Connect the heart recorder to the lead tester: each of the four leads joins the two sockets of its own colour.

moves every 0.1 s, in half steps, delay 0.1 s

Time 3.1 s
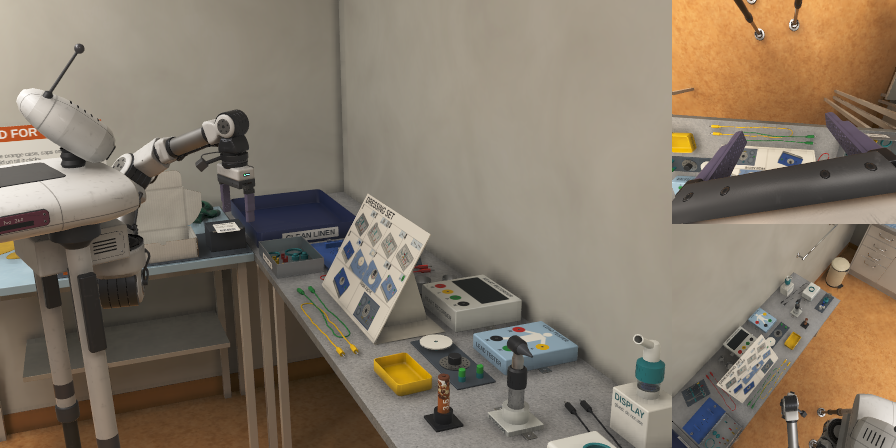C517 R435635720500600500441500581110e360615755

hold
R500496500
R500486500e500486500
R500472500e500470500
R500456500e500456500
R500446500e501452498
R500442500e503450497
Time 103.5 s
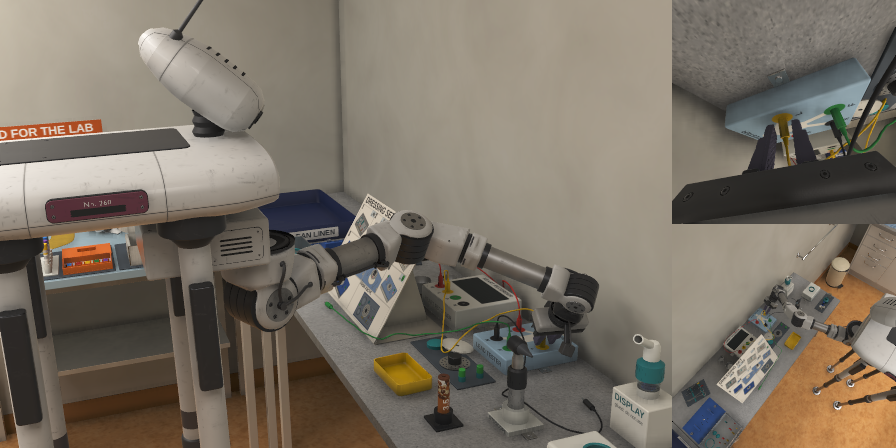C517 R613693651489576564401500484022e534623630

R494444476496490499500
R486432483490480497500
R474436499484472497500
R468442513481466494540
R465448517481464494540
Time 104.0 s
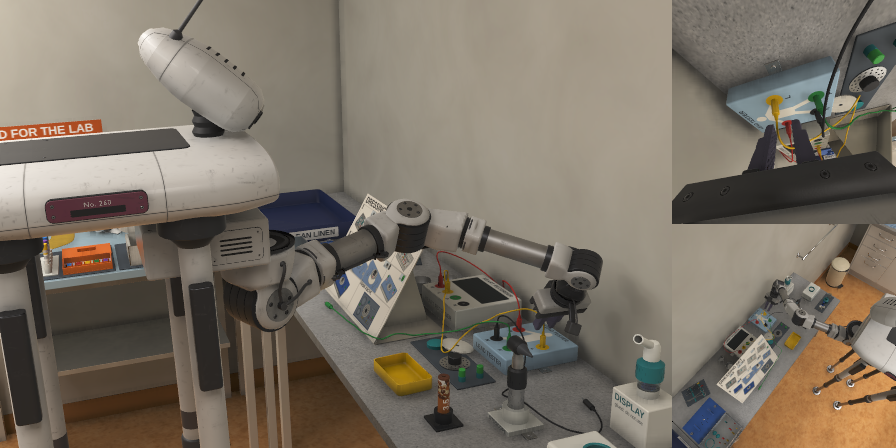C517 R610679648483581556405500470022e532615631

R464450514482464493540
R463458516484464491540
R463466519485464490540
R462474520485464490540
R462482520485464490540
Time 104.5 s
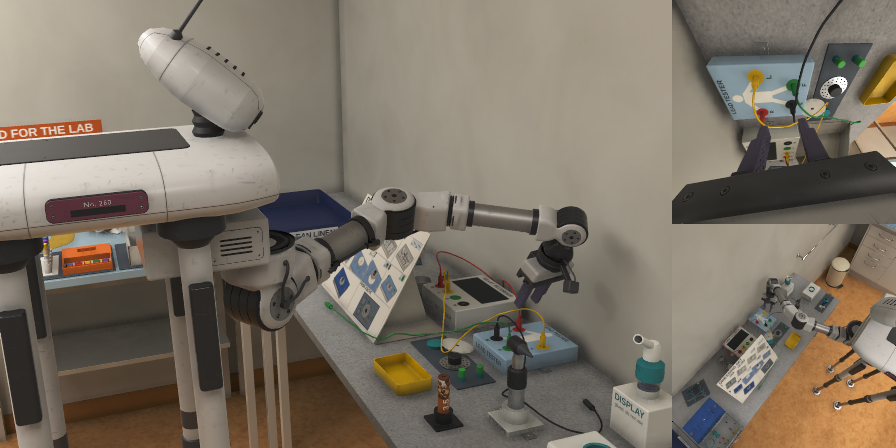C517 R601668652475590537418501442054e524611638

R462488520486464488531
R462494520489464488500
R461498522489462488500
R459504523489462488500e451512540
R461508524490462487500
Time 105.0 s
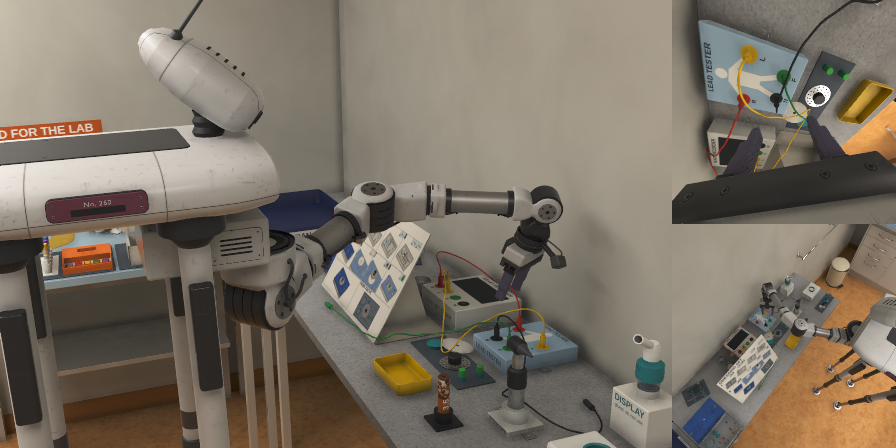C517 R592666656475595520438501422063e516611645

R461510524492464485500
R461510524492464485500
R460512526493464486500
R462512526495462485500
R462512526497462485500
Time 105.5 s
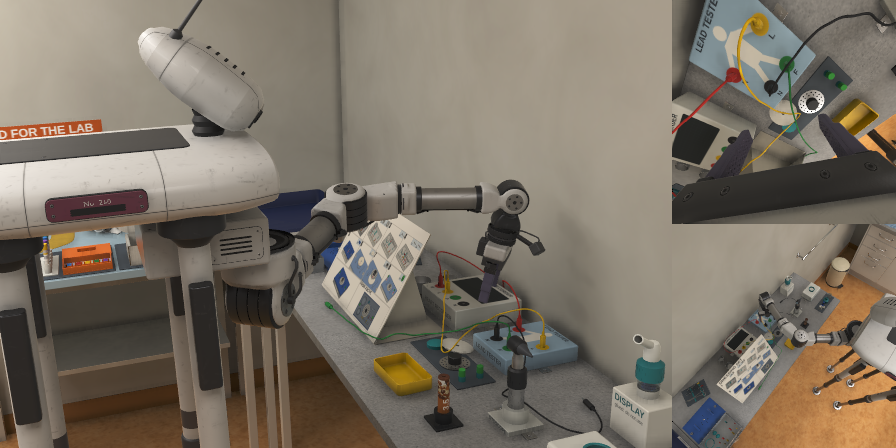C517 R582668663483598506466500406092e501613654

R461512527497464485500
R461516527497464485500
R461526527497464485500
R468544523499470486500
R480570514501480490500
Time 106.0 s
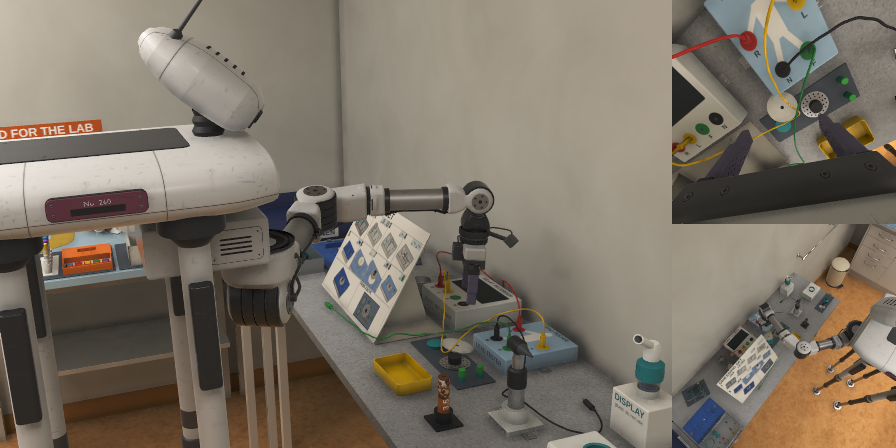C517 R572672670496600500498500400092e485616661

R490588505501490496500
R497590500
R499574502
R500552500
R500530500
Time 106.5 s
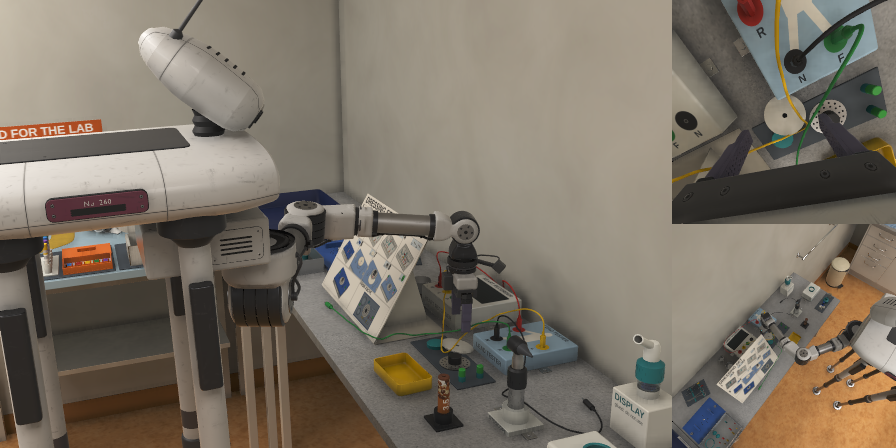C517 R570691672500600500507500400092e480625663

hold
R500504500
hold
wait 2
R499512502500496500497
R499524502500492500500
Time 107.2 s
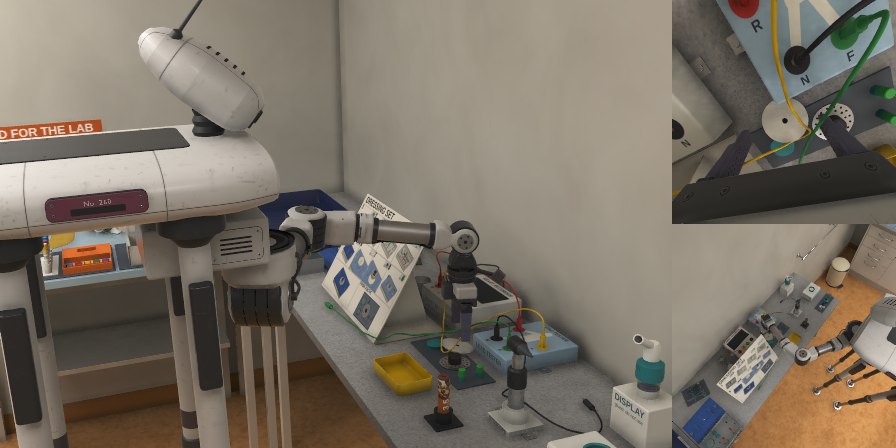C517 R570695672500600500507500400092e480627663

R497540500500488500500
R498544499500488500500
R498540499500492500497
R500528500
R500514500
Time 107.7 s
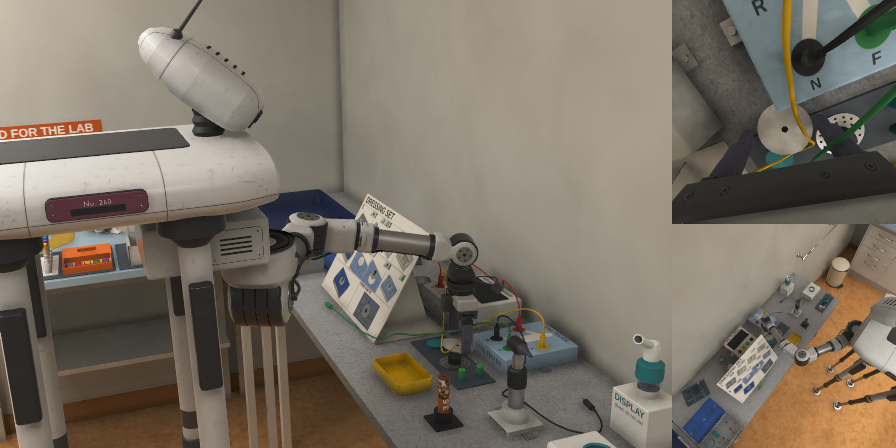C517 R569704672500600500515500401086e480631663

hold
hold
R500500500500500500497
R500500500500500500496
hold
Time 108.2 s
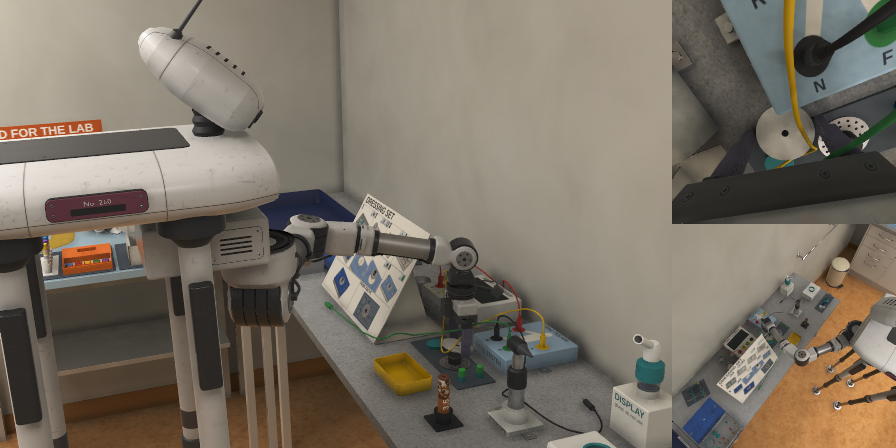C517 R569706672500600500516500401082e480632663

R500500500500500500497
hold
R500500500500500500497
hold
R500500500500500500497
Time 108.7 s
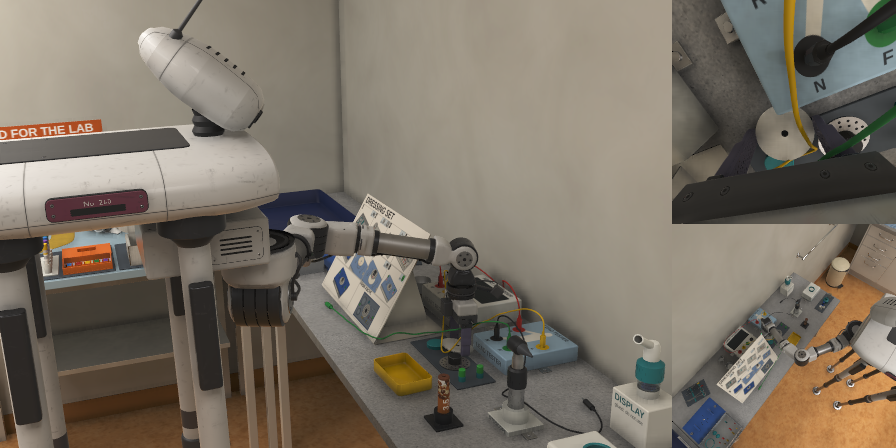C517 R569706672500600500516500401076e480632663

hold
hold
R500500500500500500496
R501500498500500500509
hold
hold
R500500500
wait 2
R496498502500500494500
R490496502501500490500
R480492504500500487500
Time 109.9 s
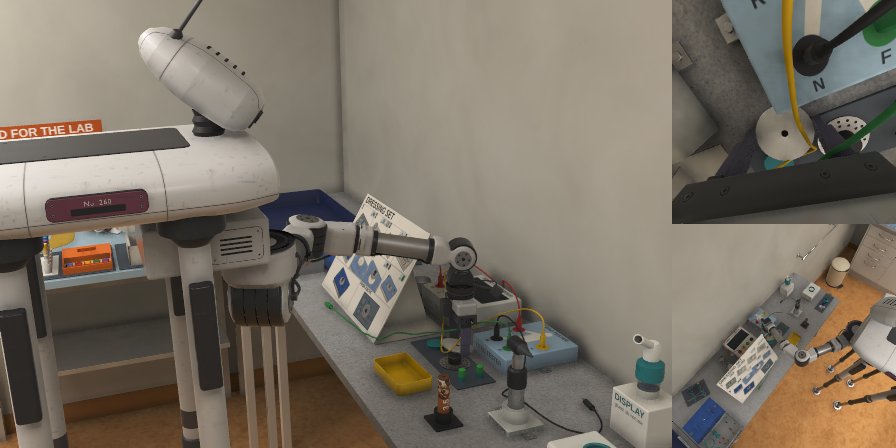C517 R568705672503600501516500401076e477632663

R475492505502500486500
R469492508502500486500
R469494508502500488500
R469496508502500491500
R474498506501500493500
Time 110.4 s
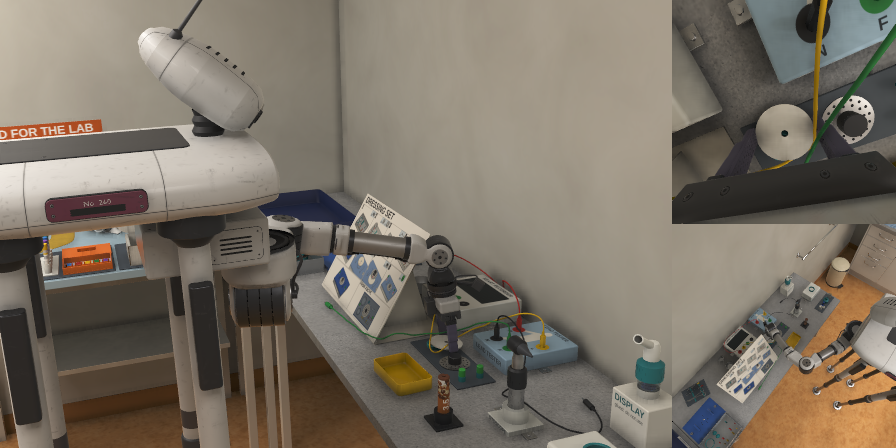C517 R561703674514599502516500401076e464632664

R476502506
R482504506
R490504502
hold
hold
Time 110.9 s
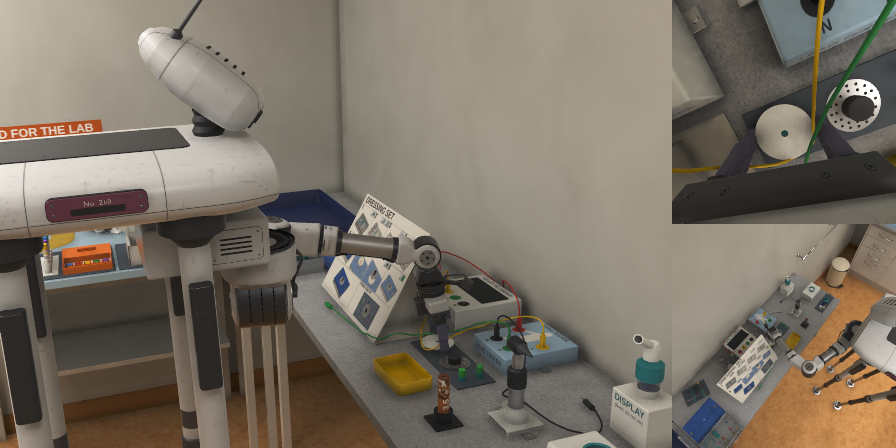C517 R558704675515599502516500401076e459633664

R500500500500500500512
hold
hold
hold
hold
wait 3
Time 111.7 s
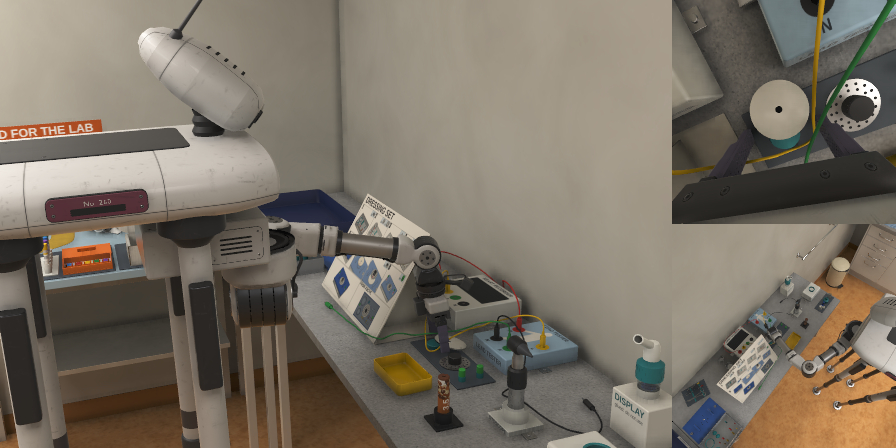C517 R558704675515599502516500401088e459633664

R500488500500500503500
R504472498499498507500
R511444496498498512500
R518422491497496516500
R523402483499492517500
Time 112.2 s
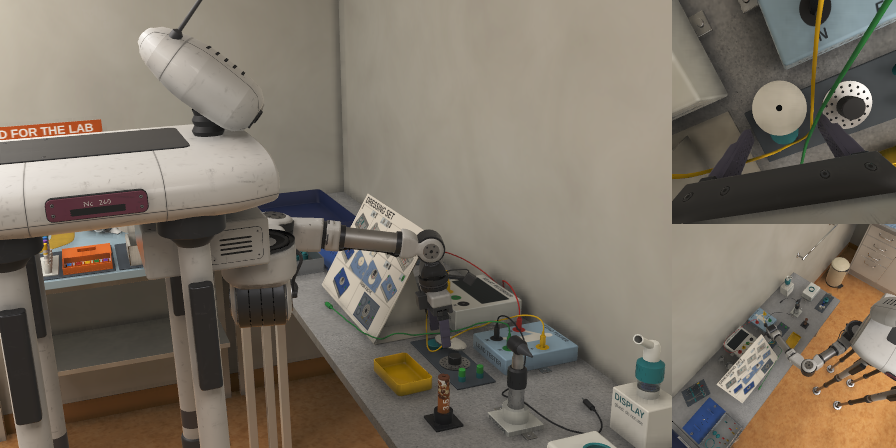C517 R558699674511599502516500401088e462629664

R521402476498488514500e545452493
R514434480498492509500e528496498
R505474491499496504500e509542502
Re505568504
hold
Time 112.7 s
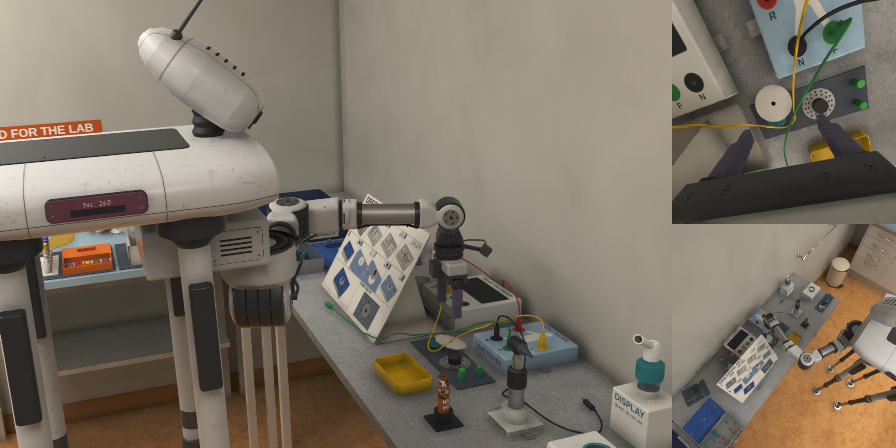C517 R562681670502600501523500403088e471628664

hold
R500500500500500500460
R484484481500490497460
R461464454501474496460
R435454440502464494500
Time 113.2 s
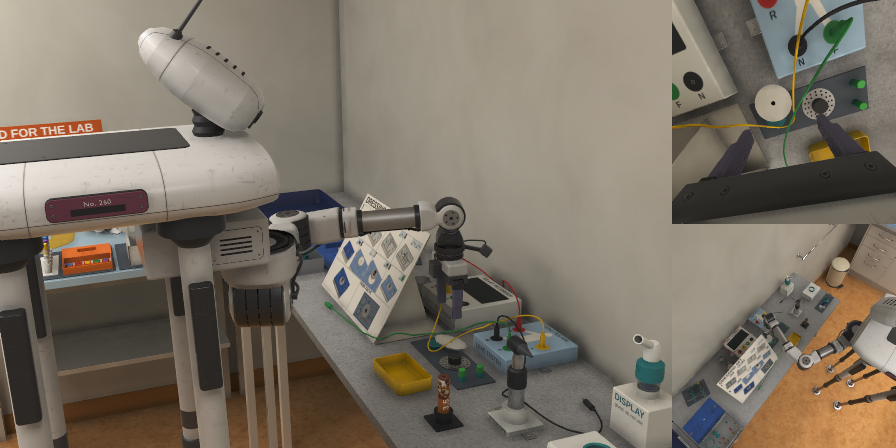C517 R560679668503600501527500404088e467628664

R424460441504462493500
R414472459505462488460
R406482475506462487472
R396488493507462485500
R391494505509462487500
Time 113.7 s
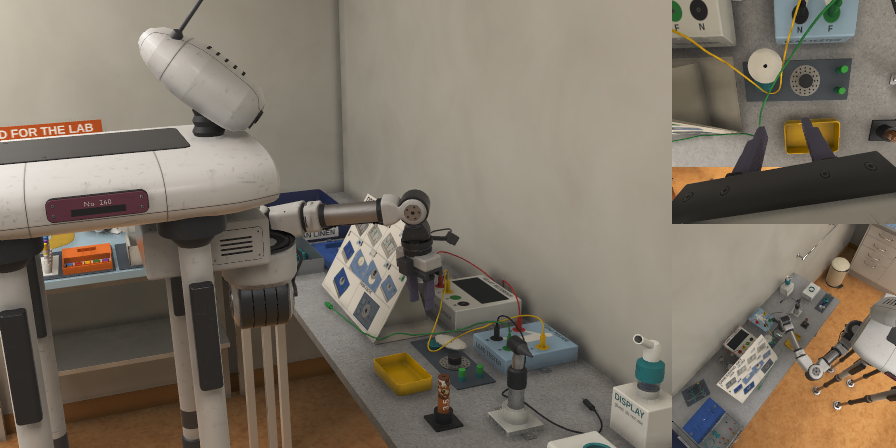C517 R542672657509599507554501416045e447626663

R394500520512464486500
R396504533513464488500e407630455
R405508548513464488500
R410516563513464488500
R419516580518464489500
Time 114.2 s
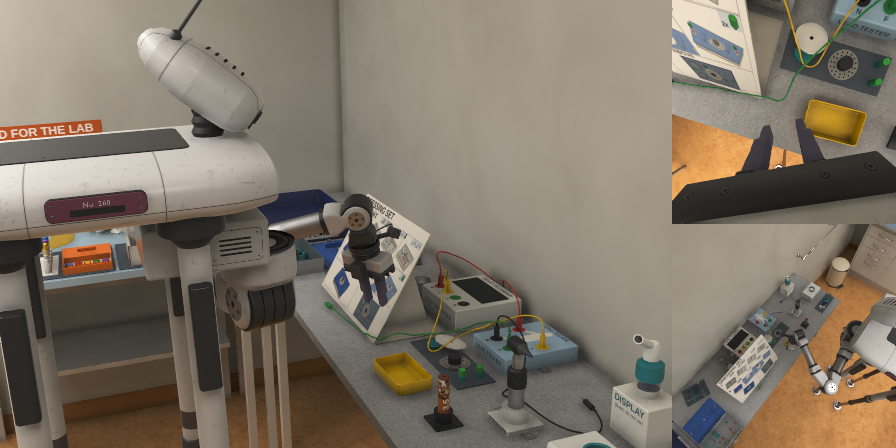C517 R514672664518596523579500439033e415645649

R429520590519466490500
R439524600519468490500e462554455
R457520579515476495500e483556470
R479510537e500538487
hold
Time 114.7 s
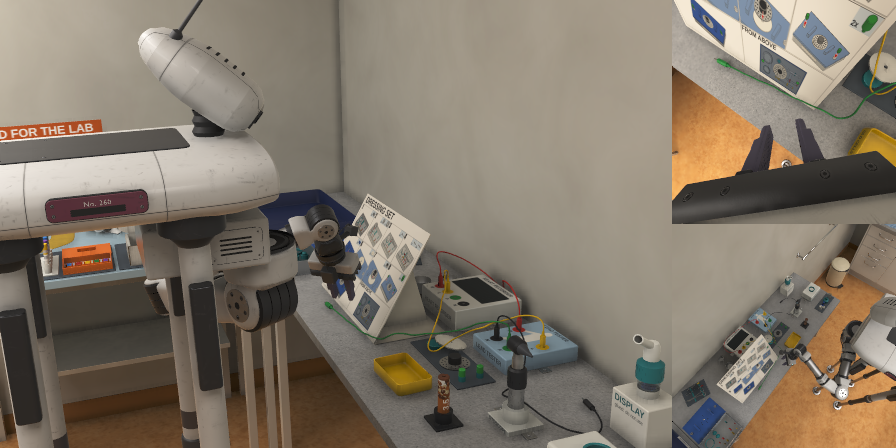C517 R499677685517590540592500461033e406655640

hold
R502500501
hold
R500500503500498500500
R501502511501496498500
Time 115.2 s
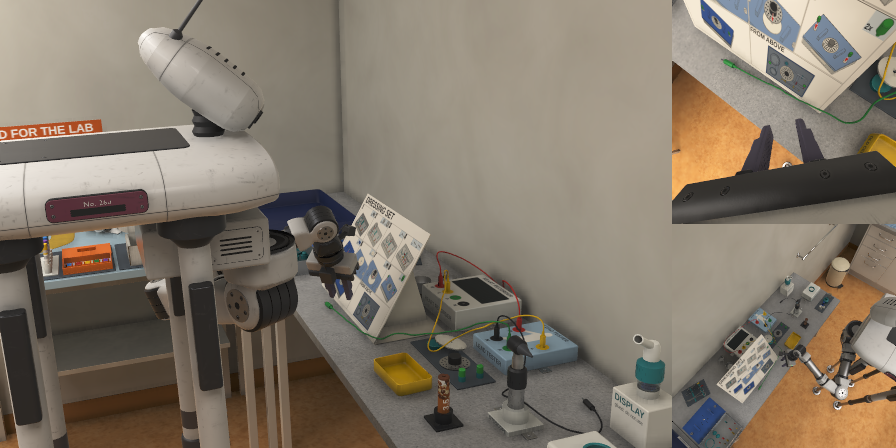C517 R499677685517590540592500461033e407655640

R502504528503490497500
R503510552504482498500
R502514575507476498500
R496520594510472498500
R491526603515470497500
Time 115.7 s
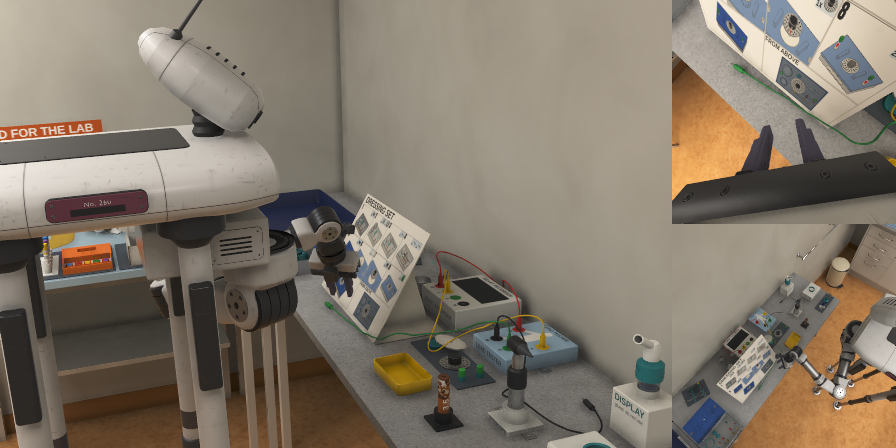C517 R499678695513588545596500472033e410655642

R483530604518472497500
R474534601521476497500
R466540599524480497500
R464544592524486499500
R471550578518490500500
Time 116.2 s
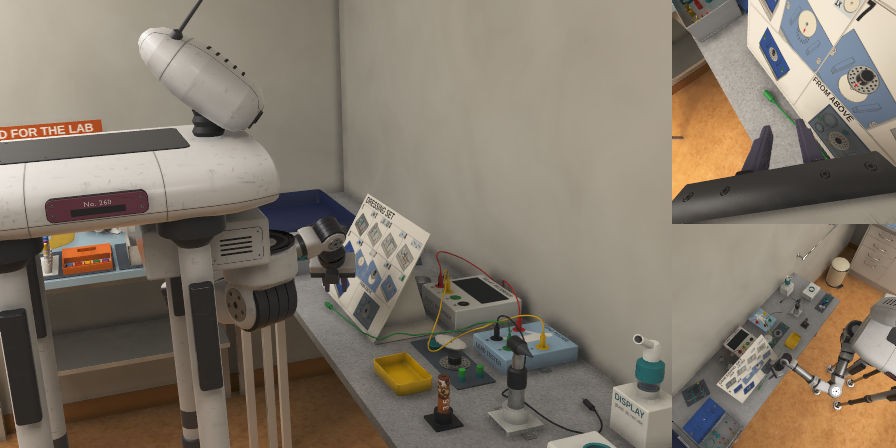C517 R494686720504580559600500494033e414659644

R481550560513494500500
R492542538
R497528519
R500512506501500498500
R500506503
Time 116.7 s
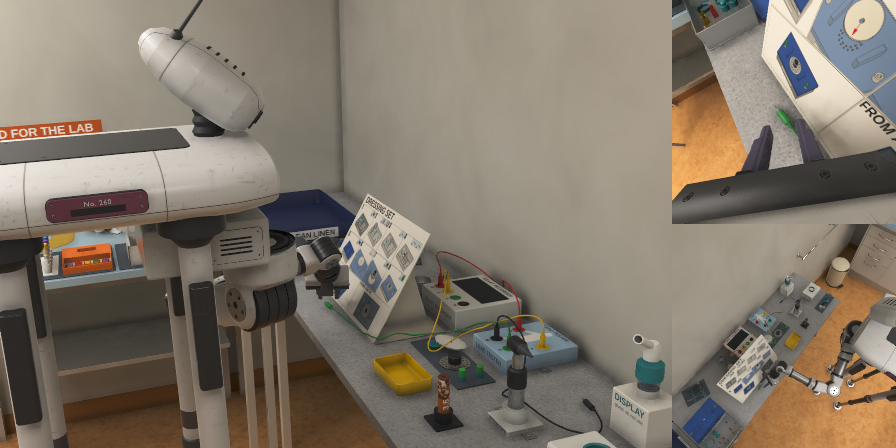C517 R490696734501575567600500499033e415664643

hold
hold
hold
R499508504
R497518513
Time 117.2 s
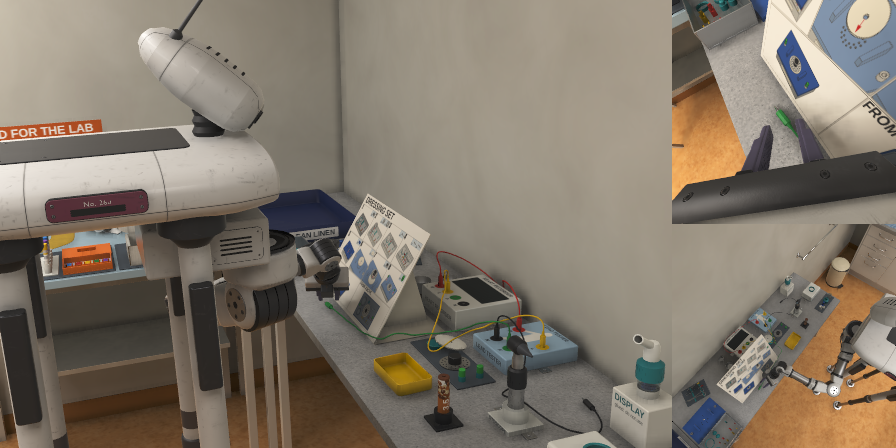C517 R490697734501574567600499499033e416664643

R498532524
R497538531
R497536529
R499526523
R501514511
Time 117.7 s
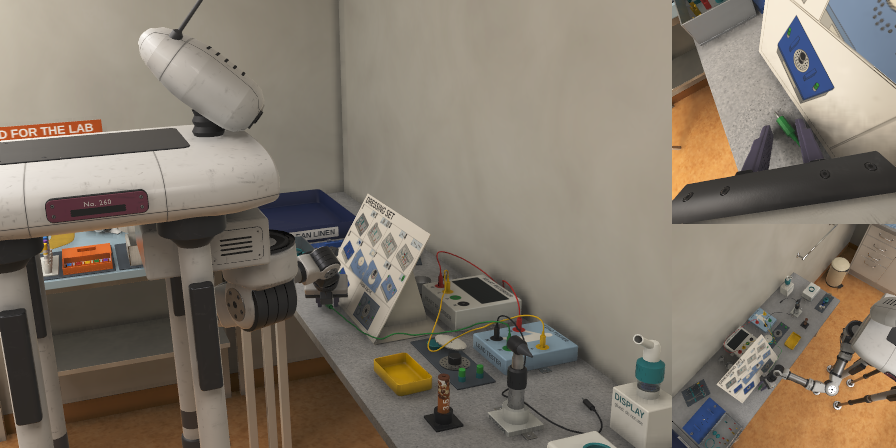C517 R489705740501574567600499499033e418666643

hold
R500502500
R500502500500498500467
hold
hold
hold
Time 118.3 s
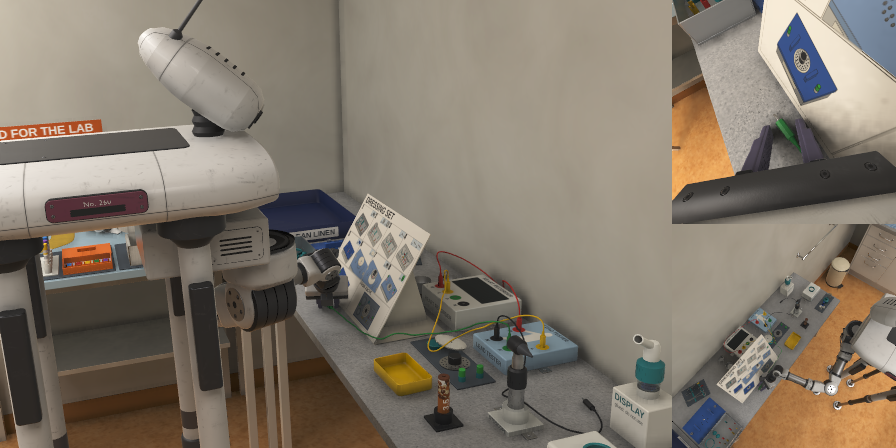C517 R489705741501574567600499500033e419667644

hold
hold
hold
hold
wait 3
R500490500
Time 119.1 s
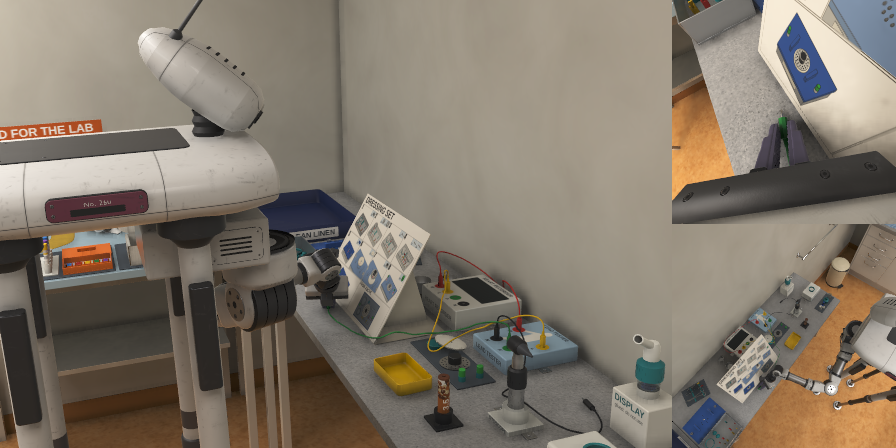C517 R489705741501574567600499500011e419667644

R501474498
R505448488496504502500
R512432471492508501500
R521432442483512501500
R533444415475516502500
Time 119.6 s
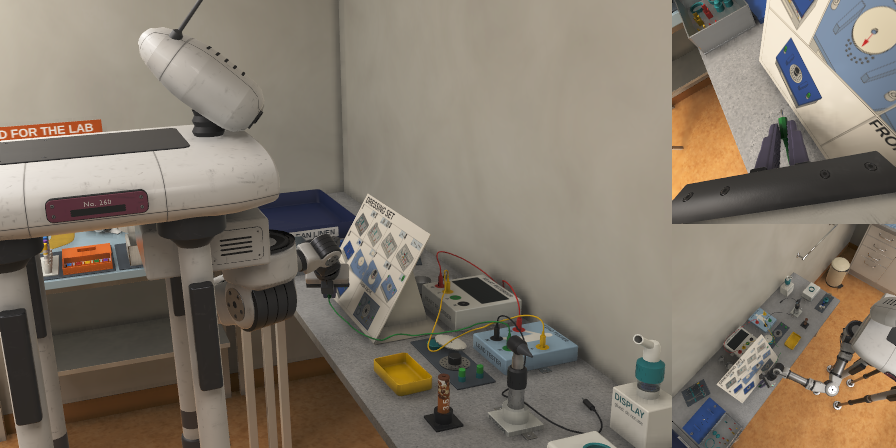C517 R491695737503577564600500496011e418663645

R539452402472520502500
R543456397471524504500
R542460394471526504500
R545464394472530505500
R547470393475534508500
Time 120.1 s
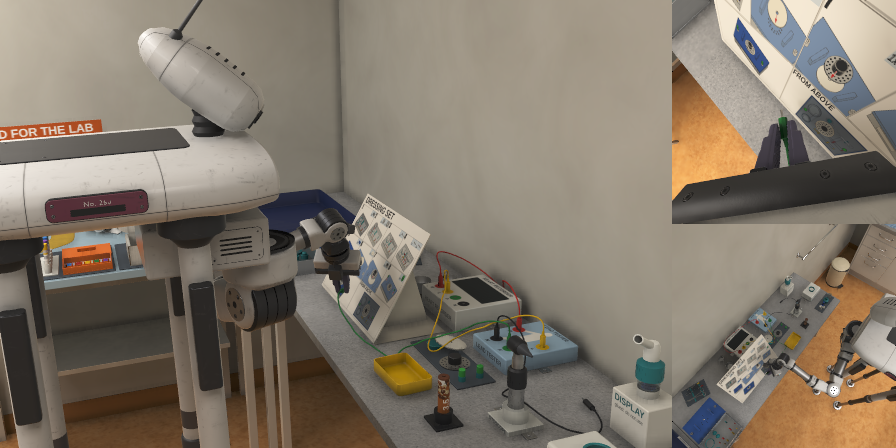C517 R501684712511589543597500477011e416655647

R549474392477538509500
R551478391479540509500
R552482392479542509500
R554484393481546510500e529460525
R554486396482548511500e532448527
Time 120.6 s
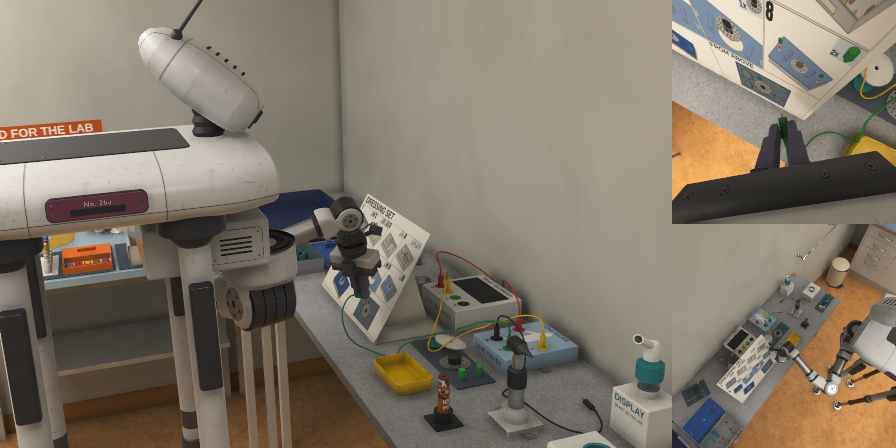C517 R513678685514596522584500446011e420650651

R557488404484550513500e549452531
R561488416486552514500e561452533
R565490432486552517500e572438535
R567488449487550518500e582438533
R569490465489550519500
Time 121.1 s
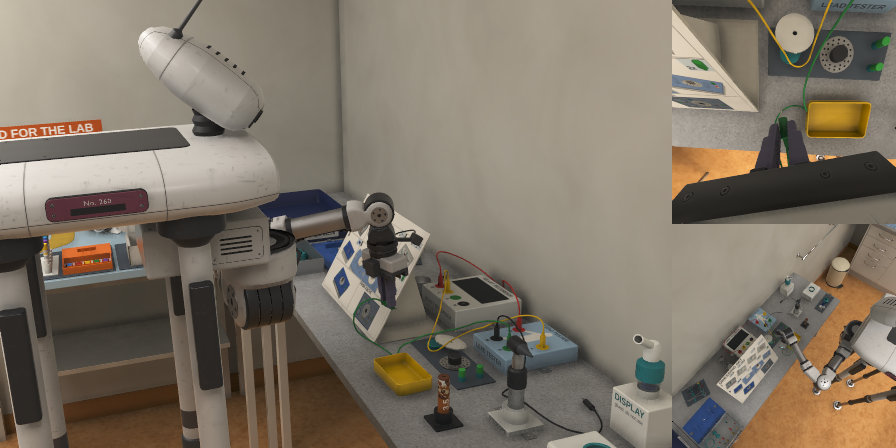C517 R530674664506600504550500413011e437634660

R570490476490550521500e604444523
R572492490493550520500e606432514
R572490501496550520500e611428505
R574492508498550521500e616440496
R574488515499550523500e618440487
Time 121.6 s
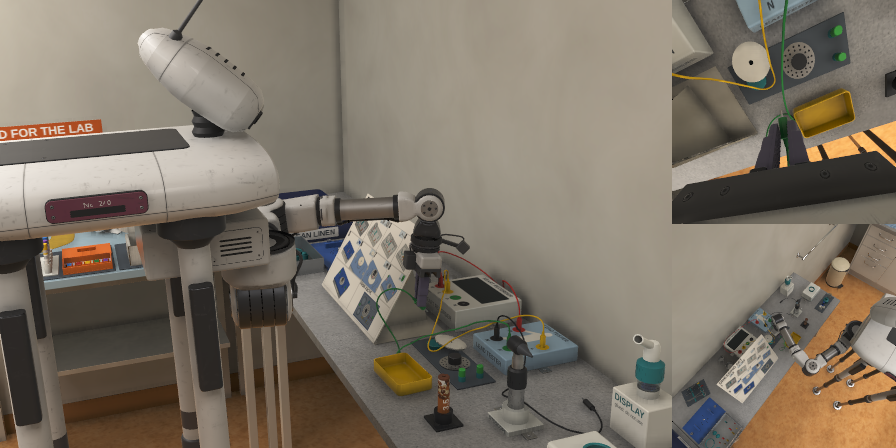C517 R546672661490599499513500401011e459622664

R570490523501550524500e615450479
R565490532503548524500e611450471
R557492541506548524500e600468469
R553490552507550522500
R545492564509550523500
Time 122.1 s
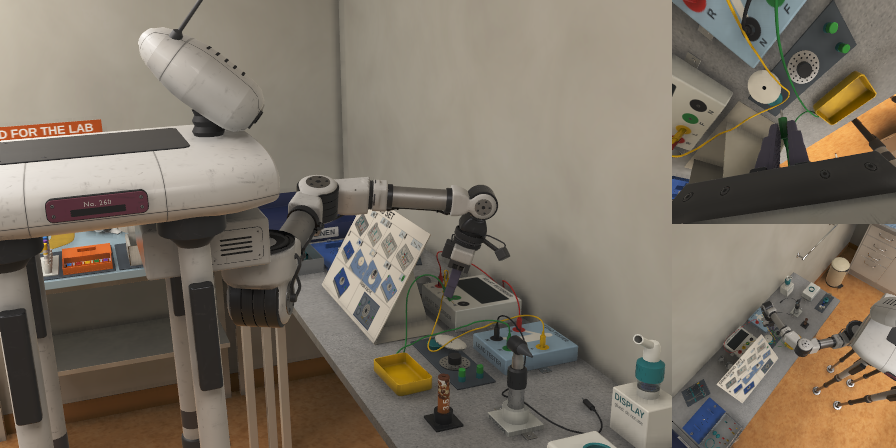C517 R563670668470595509471500404011e487610659

R540492576513548524500
R531492590516548524500
R525492600517548523500
R522494607520548522500
R519500611523546519500
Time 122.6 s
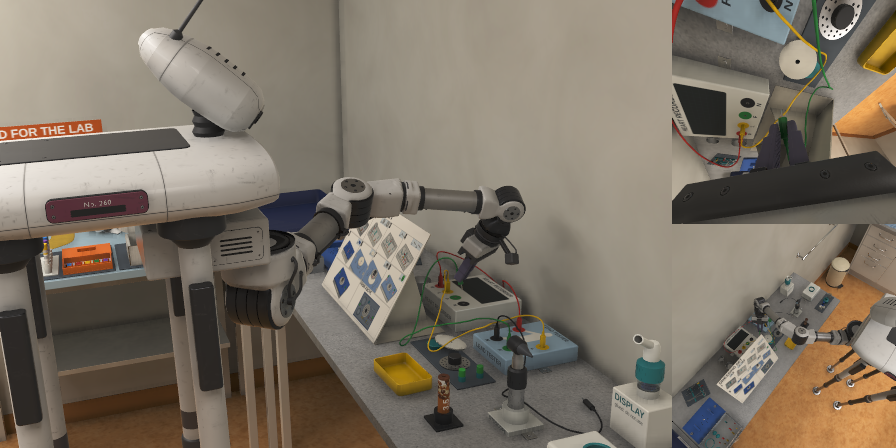C517 R572667692460584537432500427011e507610650

R515512612527542520500
R507526609529534522500
R498550585526522519500
R492568556518510513500e516558503
R491564529510502506500
